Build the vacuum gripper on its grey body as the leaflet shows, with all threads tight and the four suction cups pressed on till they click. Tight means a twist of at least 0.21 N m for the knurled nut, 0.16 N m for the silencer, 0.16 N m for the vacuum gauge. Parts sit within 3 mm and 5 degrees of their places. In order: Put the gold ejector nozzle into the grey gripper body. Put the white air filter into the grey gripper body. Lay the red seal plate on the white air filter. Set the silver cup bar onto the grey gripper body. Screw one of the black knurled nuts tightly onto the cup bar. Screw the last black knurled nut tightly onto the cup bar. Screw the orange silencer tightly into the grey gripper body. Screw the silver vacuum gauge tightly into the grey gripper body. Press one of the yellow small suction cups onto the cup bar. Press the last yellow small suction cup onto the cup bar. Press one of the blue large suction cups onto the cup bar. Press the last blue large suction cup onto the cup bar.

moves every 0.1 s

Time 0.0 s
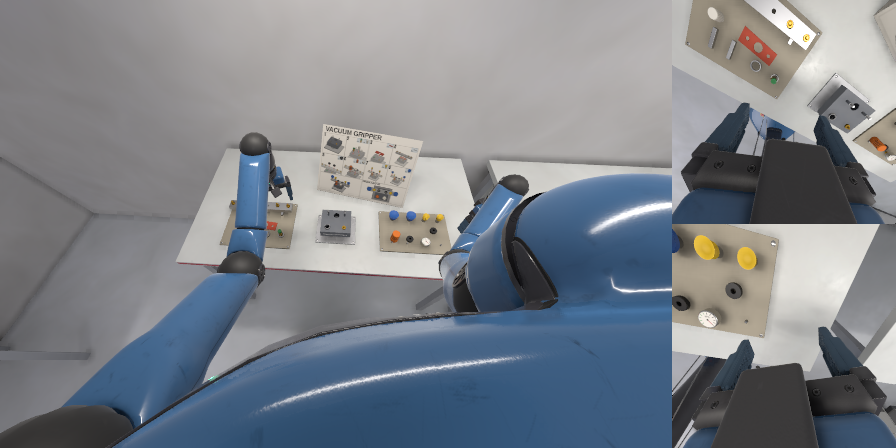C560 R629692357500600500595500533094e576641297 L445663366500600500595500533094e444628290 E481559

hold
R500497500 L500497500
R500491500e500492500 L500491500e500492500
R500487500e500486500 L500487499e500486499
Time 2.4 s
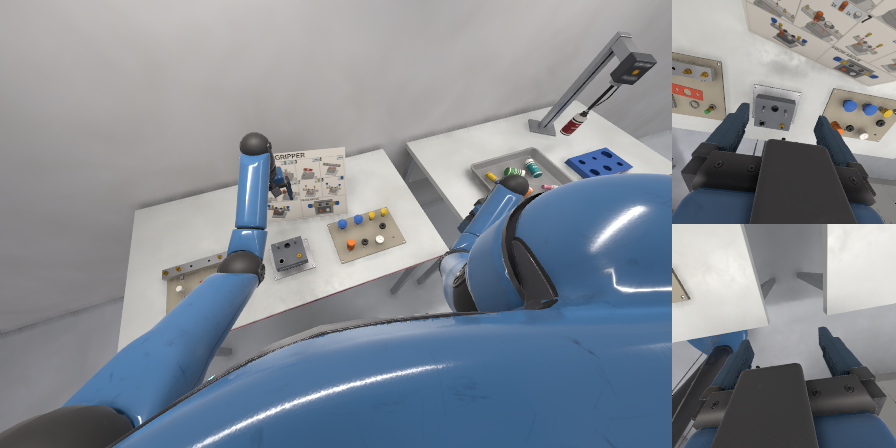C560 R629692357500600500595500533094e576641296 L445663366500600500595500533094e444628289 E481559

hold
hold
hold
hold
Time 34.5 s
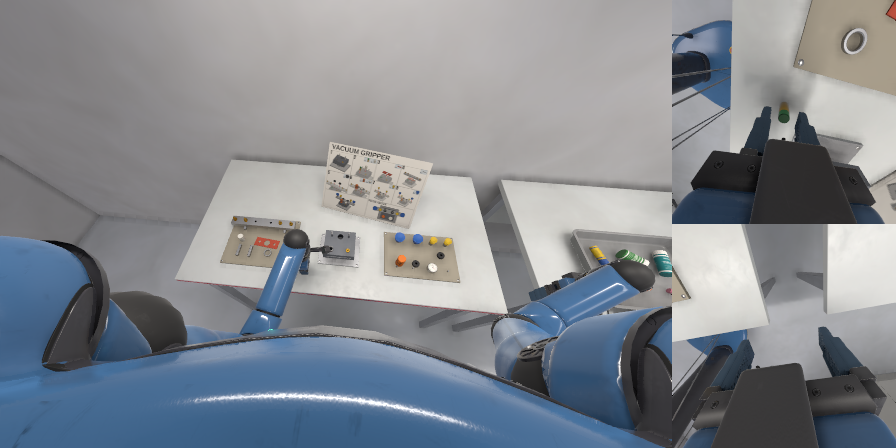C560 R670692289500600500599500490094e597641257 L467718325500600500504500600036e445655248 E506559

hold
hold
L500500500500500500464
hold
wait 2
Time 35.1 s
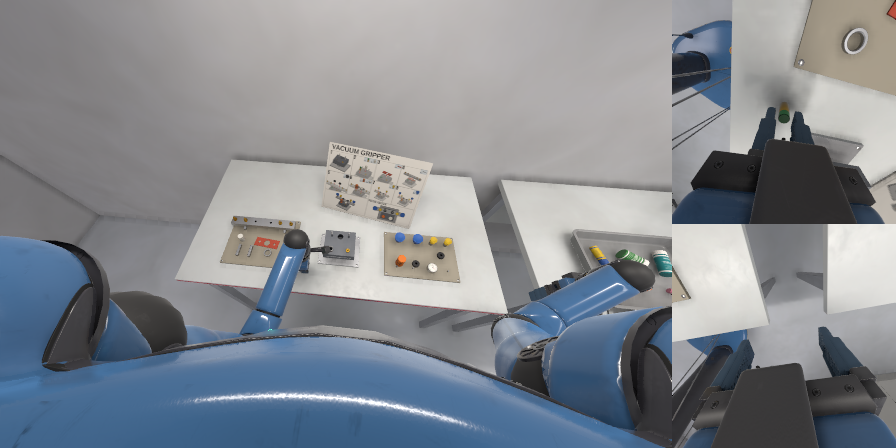C560 R670692289500600500599500490094e597641257 L467718325500600500504500600025e445655248 E506559

hold
hold
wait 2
L499489500
L499476500
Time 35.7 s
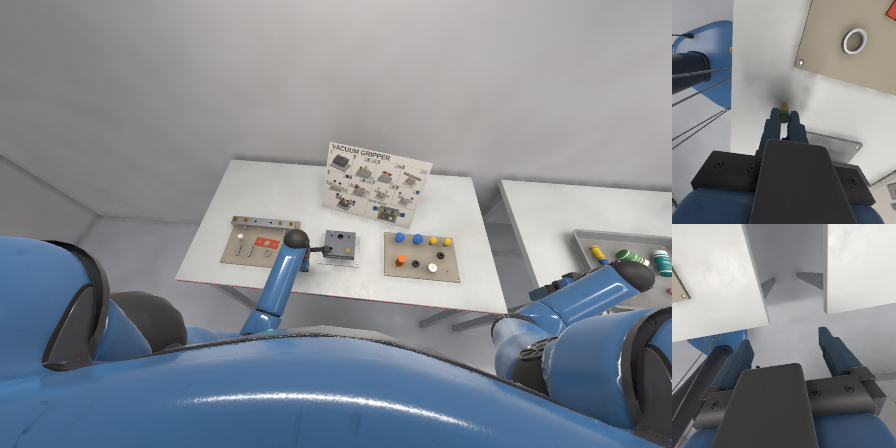C560 R670692289500600500599500490094e597641257 L467716325500600500504500600014e445655248 E506559

L500464500
L501458500500502500500
L504467502500509500500
L507481504500515500500
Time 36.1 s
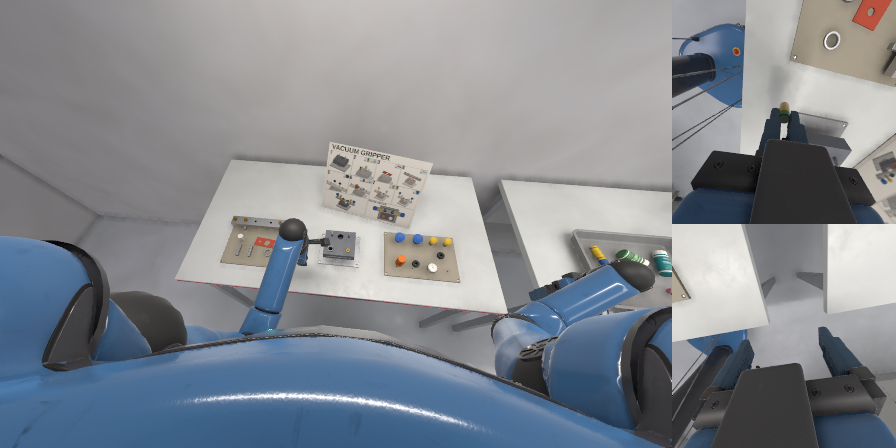C560 R670692289500600500599500490094e597641257 L468700325500600500510500600014e445656250 E506559

L508490505500518500500
L507494505500518500500
L507495505500518500500
L508495505500519500500
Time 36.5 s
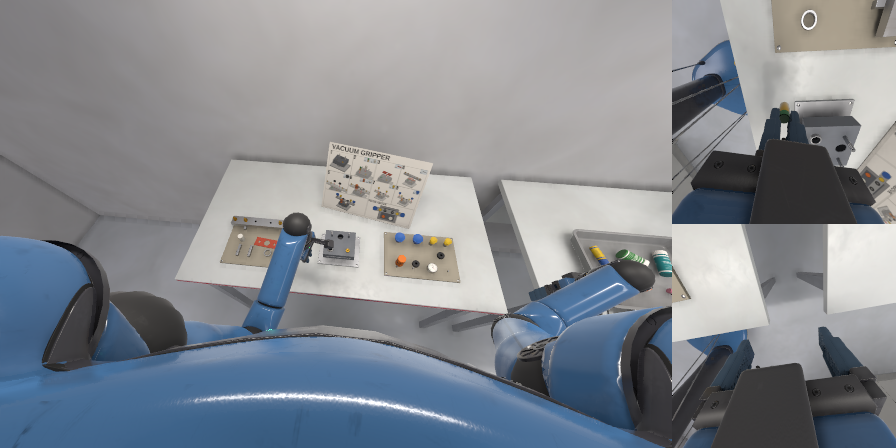C560 R670692289500600500599500490094e597641257 L471697327500600500536500593014e447655253 E506559

L508495504500519500500
L507495504500518500500
L507495504500518500500
L508495505500518500500
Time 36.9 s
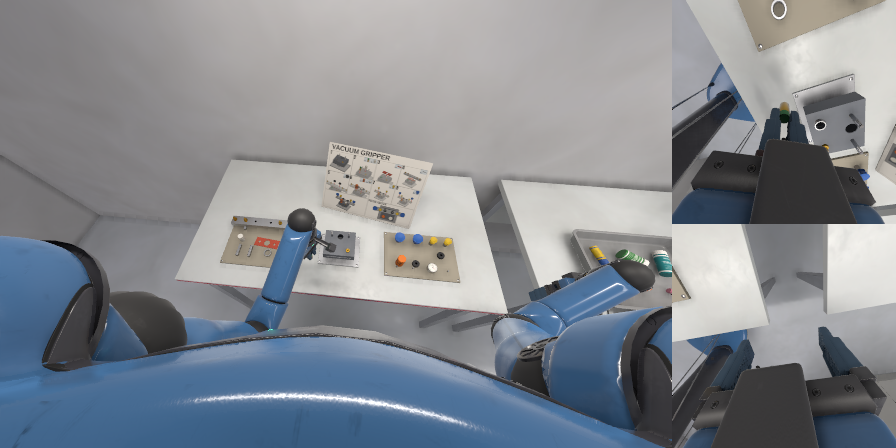C560 R670692289500600500599500490094e597641257 L475695329500600500561500579014e448655256 E506559

L508495505500518500500
L507495505500518500500
L507495504500518500500
L507495504500518500500
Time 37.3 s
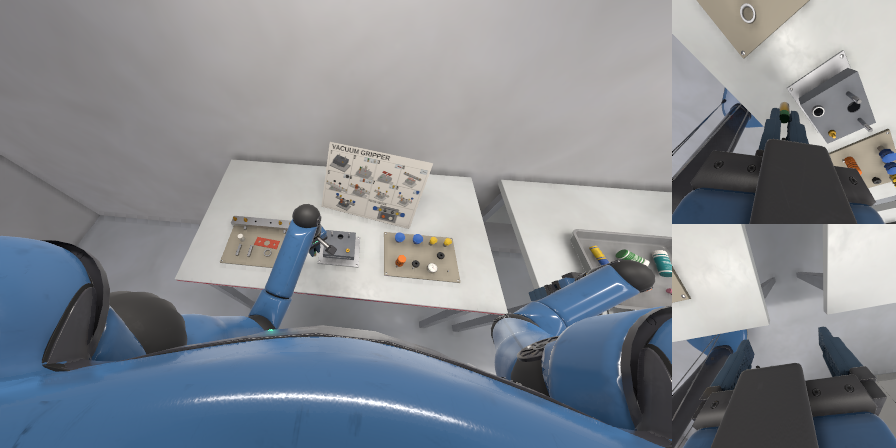C560 R670692289500600500599500490094e597641257 L478693331500600500581500559014e449655260 E506559

L508495505500518500500
L508496505500518500500
L507498505500518500500
L507499504500518500500
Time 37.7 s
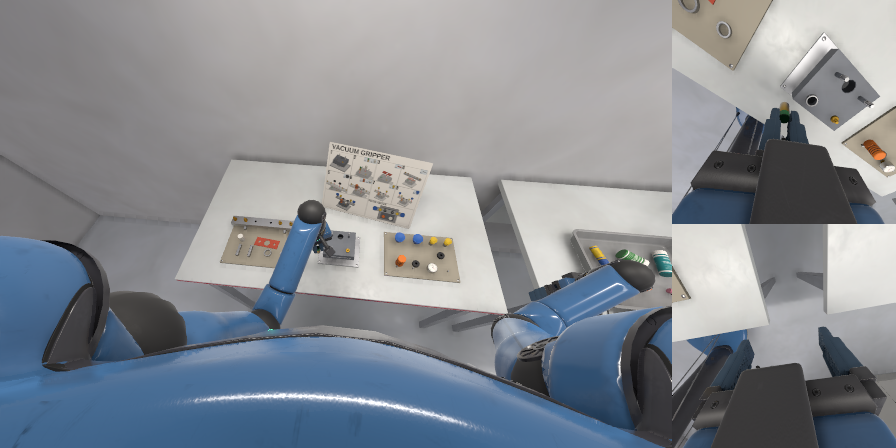C560 R670692289500600500599500490094e597641257 L481691334500600500594500535014e451654263 E506559

L508499504500518500500
L508500505500518500500
L507500505500518500500
L507499504500518500500
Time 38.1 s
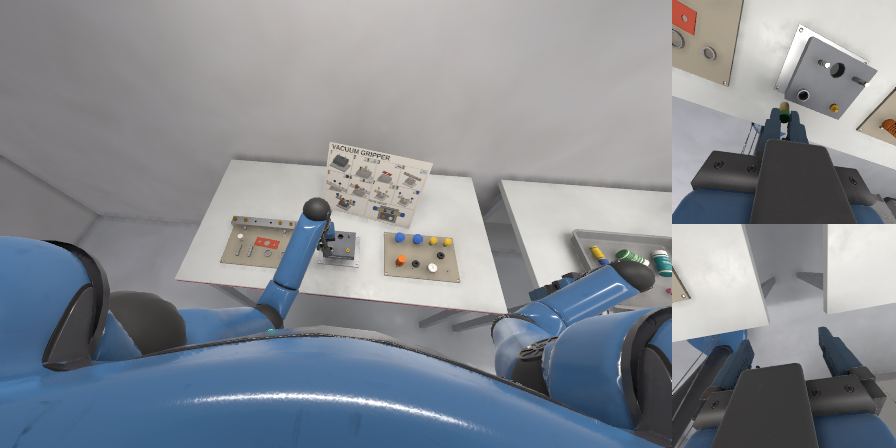C560 R670692289500600500599500490094e597641257 L485691336500600500600500507014e453654266 E506559

L507499504500518500500
L507500505500518500500
L508500505500518500500
L508500504500518500500
